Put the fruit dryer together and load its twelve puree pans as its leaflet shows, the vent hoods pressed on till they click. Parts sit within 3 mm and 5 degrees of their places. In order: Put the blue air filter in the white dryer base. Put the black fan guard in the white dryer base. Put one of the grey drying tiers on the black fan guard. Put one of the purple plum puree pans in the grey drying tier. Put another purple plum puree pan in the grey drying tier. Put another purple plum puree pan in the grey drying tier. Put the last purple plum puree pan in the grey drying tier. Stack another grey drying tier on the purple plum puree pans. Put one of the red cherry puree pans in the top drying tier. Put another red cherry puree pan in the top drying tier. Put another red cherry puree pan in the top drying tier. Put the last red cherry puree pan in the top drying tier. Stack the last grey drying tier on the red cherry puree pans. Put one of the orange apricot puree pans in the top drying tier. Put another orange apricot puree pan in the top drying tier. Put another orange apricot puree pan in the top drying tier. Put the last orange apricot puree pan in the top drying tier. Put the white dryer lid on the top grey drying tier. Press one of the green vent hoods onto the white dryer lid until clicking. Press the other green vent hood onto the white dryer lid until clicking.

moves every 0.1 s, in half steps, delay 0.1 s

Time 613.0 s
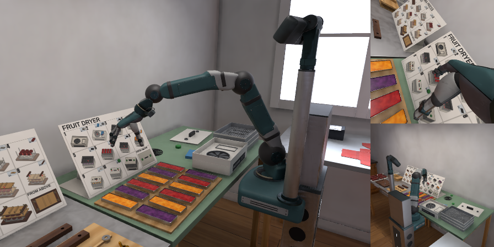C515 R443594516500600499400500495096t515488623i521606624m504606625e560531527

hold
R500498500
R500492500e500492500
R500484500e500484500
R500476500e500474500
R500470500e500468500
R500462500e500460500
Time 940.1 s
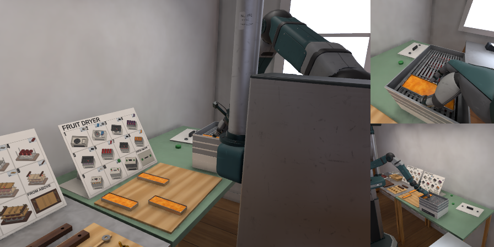C515 R539596551448583518545508589027t516516624i515572625m506544572e568482461

Rt500513498i501488498m500500497
Rm500500497
Rm500500497
Rt500512498m500500497
hold
Rm500500497
hold
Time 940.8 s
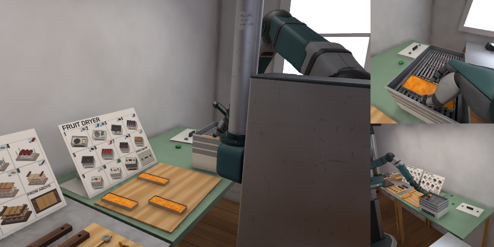C515 R539596551448583518545508589026t516517624i515572625m506544566e568482461

R500502498
Rm500501498
hold
hold
hold
R500500498
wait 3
Rt500506499i501494499
Rt500499500i500500501
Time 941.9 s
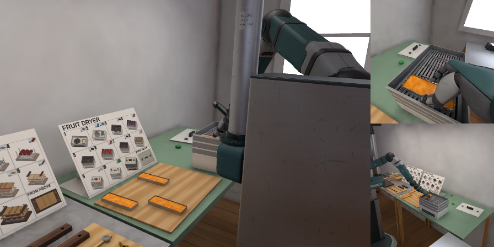C515 R539596551448583518545508589026t516517624i515572625m506545563e568482461

Rt500497500i500502500
Rt500496500i500504500
Rt499493500i500508499m500499503
Rt499493500m500499506
Rt498492500i500504500
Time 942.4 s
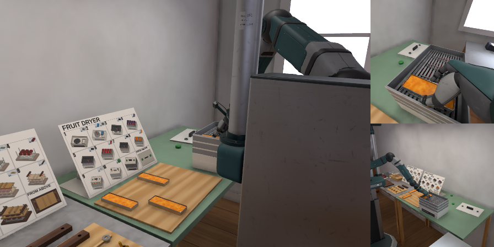C515 R539596551448583518545509589031t516515624i515579625m506544564e568482461

Rt498492500m500500506
Rt498491500m500500506
Rt498491500
R500496498t498490500
R500488498i500503500m500500501
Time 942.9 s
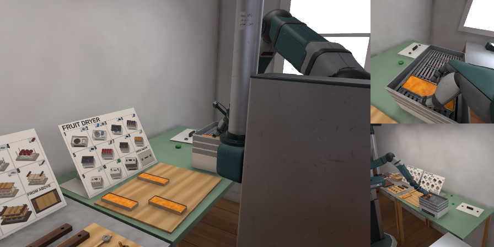C515 R539596551448583518545508589032t516514624i515579625m506544573e568482461

R500472498t498490500i500503500
R500452496i500501500
R500440496i500499500
R500442498t500497500
R500452500t501506500
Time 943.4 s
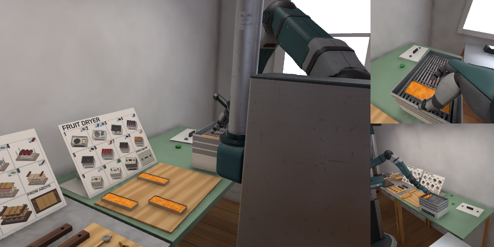C515 R539586551448583519545508589043t513504625i515581626m506544574e568476458

R500466500t501508500
R500480500t501507500
Rt501504500
hold
hold
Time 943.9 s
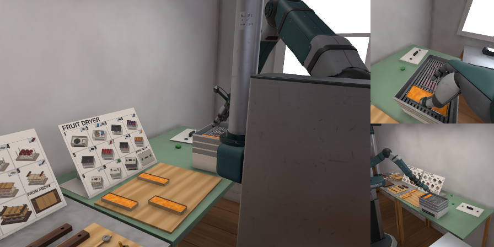C515 R539580551448583518545508589035t515512625i515581626m506544574e569471454

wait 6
B498500500
B492500498
B482500496
B472500493
B462500491
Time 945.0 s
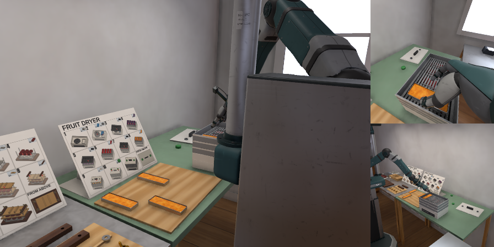C515 R538580548448583519545509589034t515513625i515581626m506544574e567472452

R498498498 B454501488
B446501486
B440501486
B434501486
B430501484
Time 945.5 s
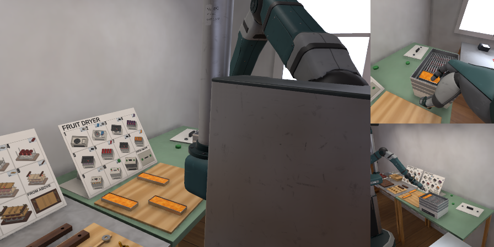C515 R527580530449583521549508587034t515513625i515581626m506544574e554472435

B428501484
B426501483
B427501483
B428501483
B431501484
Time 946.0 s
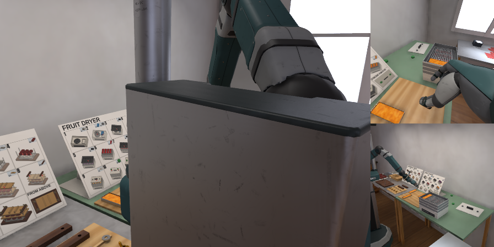C515 R511580506450583524554508584034t515513625i515581626m506544574e532472409

B436501485
B442501487
B448501488
B455501490
B465500493
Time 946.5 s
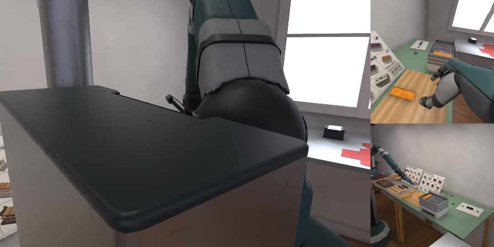C515 R497580486452583527559508581034t515513625i515581626m506544574e512472388

B474500495
B484500496
hold
hold
hold
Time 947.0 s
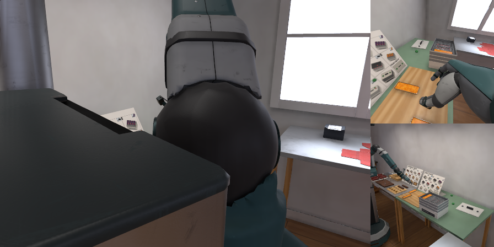C515 R492580480452583527560508580034t515513625i515581626m506544574e504472380

hold
hold
R499510494
R499524490500498498500
R496546482500494496500
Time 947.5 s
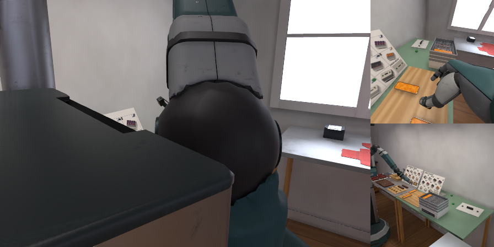C515 R492581480452583527560508580034t515513625i515581626m506544574e504472380

R492562475501492494500
R489584465501490492500
R490596461503490492500
R490600459503490492500
R492594461503490492500
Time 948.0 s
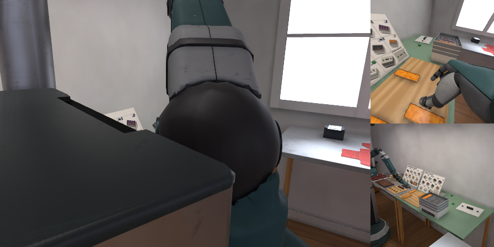C515 R490600472455586525554504584034t515513625i515581626m506544574e503480385

R493578467503492494500
R494564473500494496500
R496544482500496496500
R497528488500496498500
R499514494500498498500
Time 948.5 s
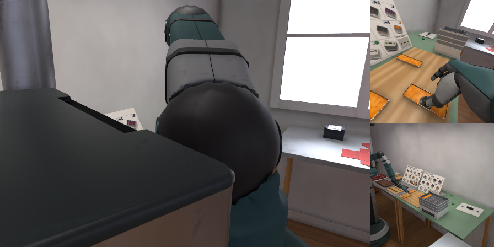C515 R489617465458588523549501587034t515513625i515581626m506544574e502492391

hold
hold
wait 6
R500510500
R500524500
R500536500
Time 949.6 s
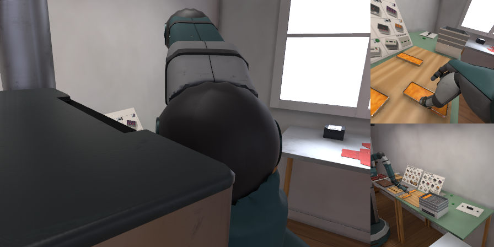C515 R489619465458588523548500588034t515513625i515581626m506544574e502493391

R500540498
R500538498
R500532498
R500524500
R502516500
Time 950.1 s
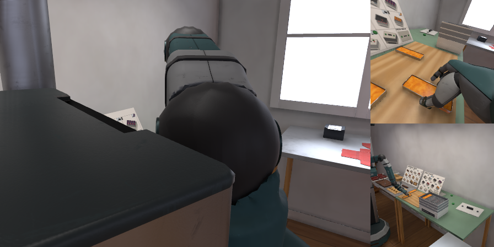C515 R488628464458588522548500588034t515513625i515581626m506544574e501502394

hold
hold
hold
R500500500
Rt500504500i500495500
hold
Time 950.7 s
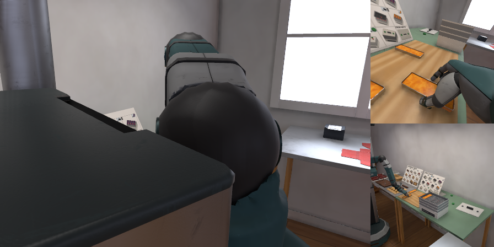C515 R489631464458588523548500588034t515513625i515581626m506544574e502504394

Rt500504500i500495500
Rt500504500i500495500
Rt500499500i500494500
Rt500501500i500498500
Rt501508499i501493499m500500499
Rt501516497i501488497m500500497
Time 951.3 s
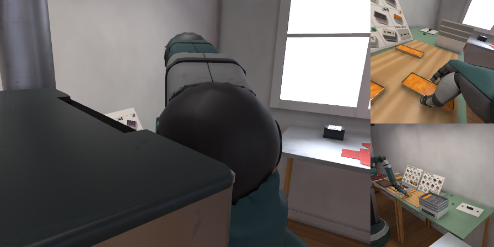C515 R489631464458588523548500588027t515516625i515573626m506544573e502504394

Rt501519496i502484496
Rm500500497
Rt501518497i502482496m500500497
Rm500500497
Rm500500497
R500496500
R500488500m500500497
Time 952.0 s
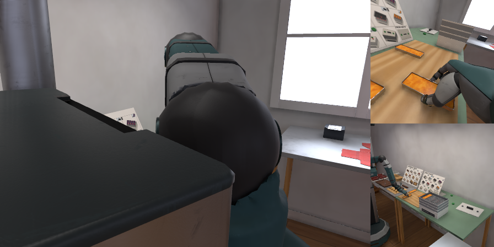C515 R489631464458588523548500588025t515518624i515573625m506544568e502504394

R500476500
R500458502m500500497
R501440508
R502424524
R502418540500502500500m500501499
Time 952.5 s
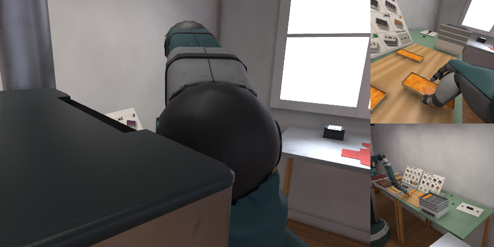C515 R489623465458588523548500588025t515518624i515573625m506544564e502497393

R504418559
R507422571
R509424577
R511424579500502500500
R511426579
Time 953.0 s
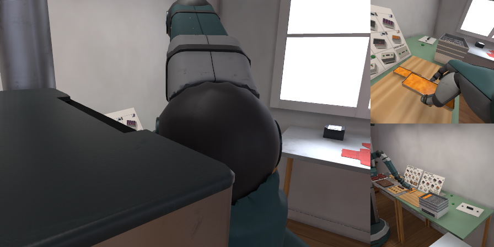C515 R490603480459588523549500587026t515518624i515573625m506545563e503487389

R513428580
R511434573
R512440565500502500500
R509450553
R508458543
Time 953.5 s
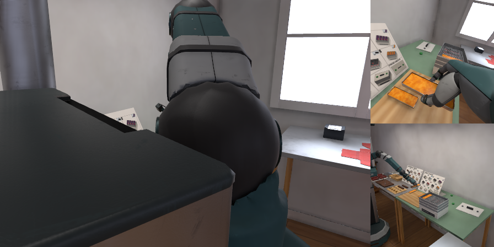C515 R492586500459588523550501587026t515518624i515573625m506545563e504489390

R507472531
R506482519
R503490508
R502494504502500500500
R500498500
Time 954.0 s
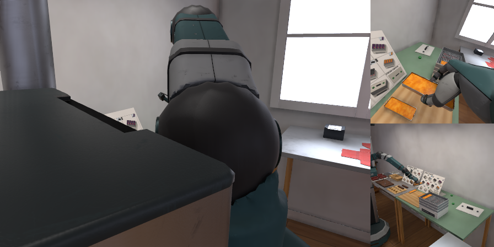C515 R493579507459588523551500586026t515518624i515573625m506545563e505491391

hold
hold
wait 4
B502500500
B509500501
B520500503
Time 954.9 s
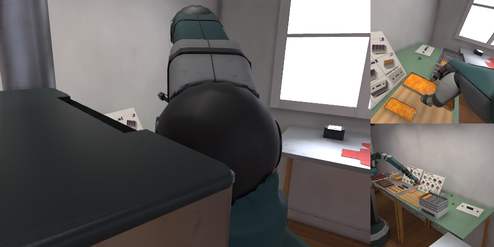C515 R493579507459588524551500586026t515518624i515573625m506545563e505491391

B532500504
B542500505
B551500506
B558501508
B565501509
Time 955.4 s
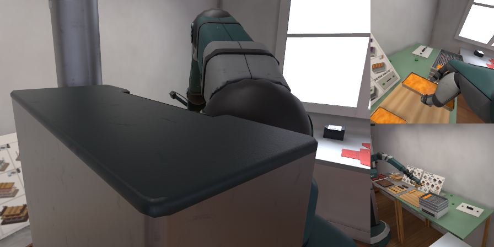C515 R504579518459588524550500587026t515518624i515573625m506545563e517491402

B569501508
B572500507
B573501508
B571501509
B568501508
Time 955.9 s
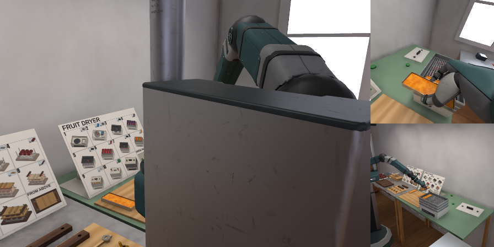C515 R525579540458588522547500588026t515518624i515573625m506545563e541491424

B563500505
B557500506
B548500506
B539500506
B529500503
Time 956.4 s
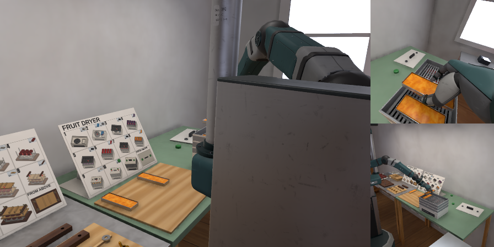C515 R543579561458588521545500589026t515518624i515573625m506545563e562491445

B518500502
B508500501
hold
hold
hold
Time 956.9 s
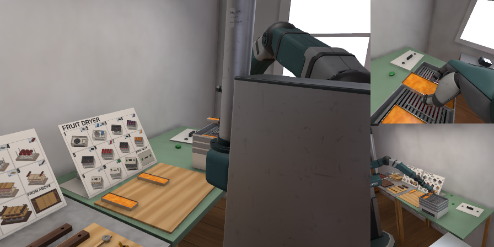C515 R547579566458588521544500590026t515518624i515573625m506545563e568491451

hold
R500510498
R498520496
R498526496
R500522498500502502500
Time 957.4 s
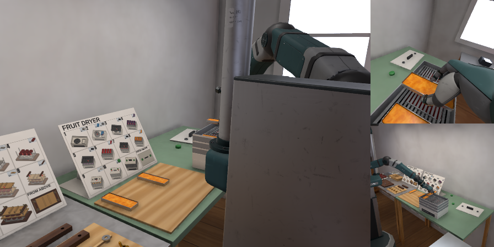C515 R547581565458588521544500590026t515518624i515573625m506545563e568492451

R500512498
hold
hold
hold
hold
hold
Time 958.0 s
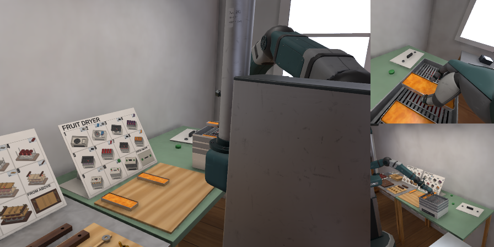C515 R547584565457588521545500589026t515518624i515573625m506545563e567494451

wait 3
R498508498
R498516498
R498528498
R498534498
R498538498
R500532500
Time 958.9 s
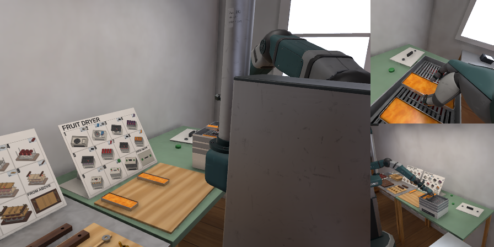C515 R547589565457588521545501589026t515518624i515573625m506545563e567497452

R500526500
R500520500
R500516498
R500510498
hold
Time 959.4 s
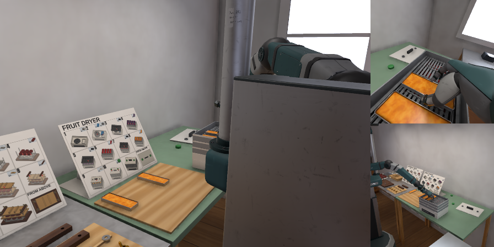C515 R547596565457588521545501590026t515518624i515573625m506545563e567502454

hold
R502500500
hold
hold
hold
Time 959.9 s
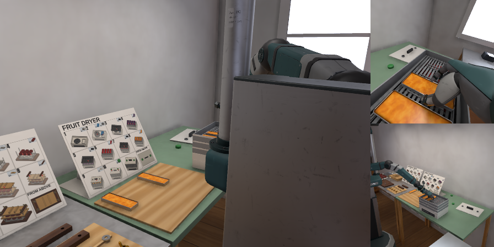C515 R547596565457588521545500589027t515517624i515574626m506545563e567502454

Rt501509499i501491499
Rt500499500i500499500
Rt500498500i500502500
Rt500496500i500504500
Rt500495500i500507500m500499503
Rm500500506
Rt500499500i500503500m500498507
Rm500500506
R500496500m500500505
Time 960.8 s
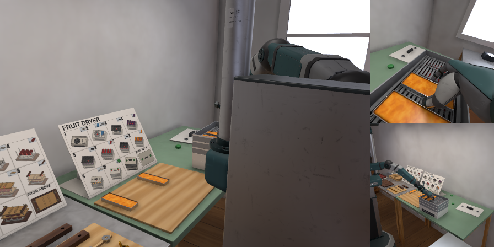C515 R547596565457588521545500589034t515512625i515580626m506544569e567502454

R500486500i500502500
R500470500i500501500m500500502
R500452498m500500501
R500442498
R500442500
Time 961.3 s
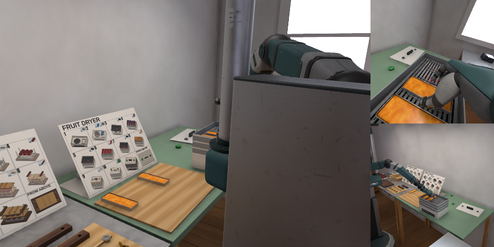C515 R547591565457588521545500589035t515512624i515581626m506543574e567498453

R500452500
R498466500
R498480500
hold
R500498500
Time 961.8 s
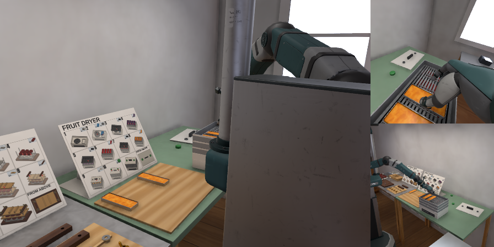C515 R547580565457588521545500589035t515512624i515581626m506544574e567492451

hold
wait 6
B498500500
B493500500
B484500500
B475500500
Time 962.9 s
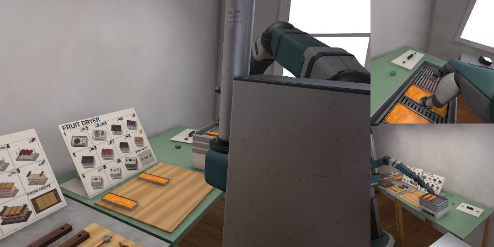C515 R546580564457588521545501590035t515513624i515581626m506544574e567491450

B466500500
B458500501
B450500501
B444500500
B438500500
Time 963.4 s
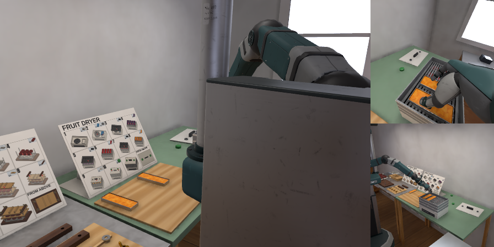C515 R532580552457588521544501590035t515513624i515581626m506544574e553491438

B434500500
B430500501
B427500501
B425500501
B424500500
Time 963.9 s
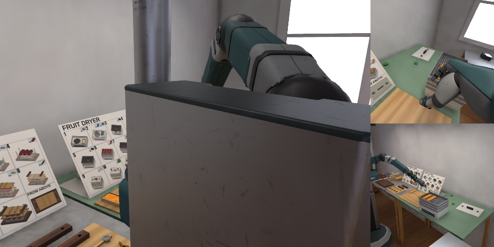C515 R507580529457588521544500590035t515512624i515581626m506544574e528491415

B426500500
B427500500
B430500500
B433500501
B439500501
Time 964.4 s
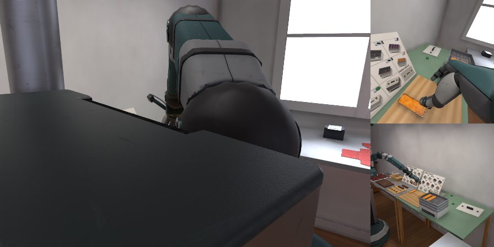C515 R482580506457588521544500590035t515512624i515581626m506544574e500491389

B444500501
B451500500
B458500500
B467500500
B475500500
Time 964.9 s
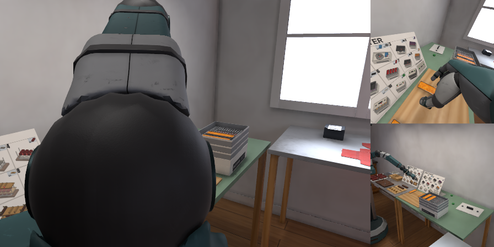C515 R458580484457588521544500590035t515512624i515581626m506544574e480491370

B484500500
B492500500
hold
hold
hold
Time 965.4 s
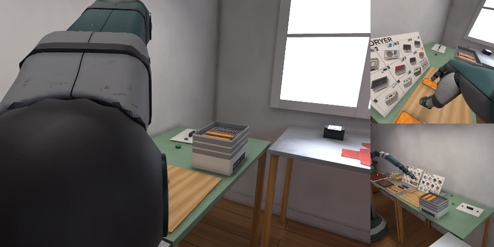C515 R453580479457588521544500590035t515512624i515581626m506544574e474491365

hold
R498510496
R497524494
R491546489502500502500
R486564483
